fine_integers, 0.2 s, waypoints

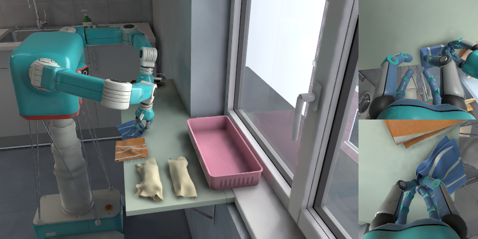R 396 -164 24, -13 19 -97, -41 88 23, 3, tips 0 -7 124, 11 0 123, 0 9 122, -11 0 124. L 409 -30 115, -17 -15 -97, 73 -68 -2, 34, tips 0 24 123, 24 0 123, 0 -24 123, -24 0 123. Base. Camera 376 -1494 768, 12 88 -47, 99 -14 -1
39569,-16412,2413,6662,-29629,-3251,287,0,-732,12364,1100,0,12347,0,895,12241,-1090,0,12364,40891,-3015,11485,27992,12211,-3388,3386,0,2356,12317,2421,0,12267,0,-2370,12309,-2398,0,12301,0,0,0

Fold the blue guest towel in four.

39204,-16344,2314,5763,-29884,-3297,0,0,1601,10718,-2088,0,9904,0,-2134,9916,2088,0,9863,40895,-3013,11484,27993,12210,-3389,3391,0,2408,12321,2408,0,12271,0,-2426,12316,-2386,0,12305,-18,0,0
